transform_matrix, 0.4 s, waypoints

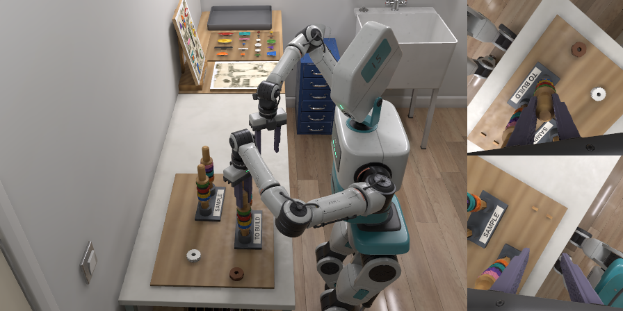R 380 -98 236, 0 0 -100, -94 -35 0, 59. L 461 153 212, 0 0 -100, 69 72 0, 27. Base. Camera 386 1319 1335, 7 -78 -62, -100 -6 -4
right matrix: 0.354 -0.935 0.002 0.380 -0.935 -0.354 0.002 -0.098 -0.001 -0.003 -1.000 0.236; gripper: 0.059
left matrix: -0.722 0.692 0.002 0.461 0.691 0.722 -0.005 0.153 -0.004 -0.002 -1.000 0.212; gripper: 0.027
base: 0.000 0.000 0.000

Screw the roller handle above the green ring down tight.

left matrix: -0.716 0.698 0.002 0.461 0.698 0.716 -0.005 0.153 -0.004 -0.002 -1.000 0.212; gripper: 0.042
